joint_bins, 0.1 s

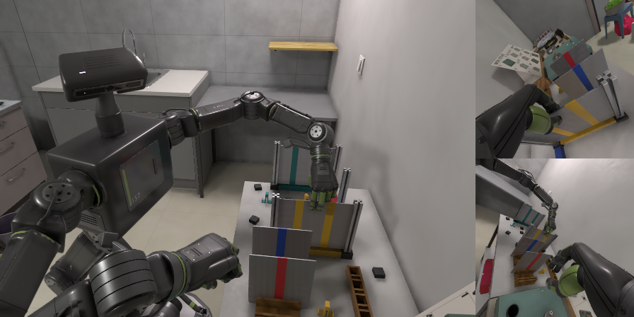R joints 65 66 -35 105 119 -74 -31, 433 -226 337, 12 32 -94, 33 88 34, 17, tips 15 31 124, 24 63 125, 6 63 125, -10 40 66, -21 40 59. L joints 101 51 -104 80 130 -58 -54, 548 215 199, 3 -7 -100, -32 94 -7, 0, tips 15 -39 124, 24 -51 126, 6 -53 125, -10 -43 56, -21 -40 53. Torso joints 391. Base. Camera 605 -554 793, -33 80 -50, 93 37 0

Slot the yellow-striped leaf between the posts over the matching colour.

128 128 128 128 128 128 128 47 128 128 128 128 128 128 128 128 128 128 128 128 128 128 128 128 127 128 127 128 128 128 0 126 135 130 129 124 130 128 125 130 128 128 128 128 128 128 128 128 128 128
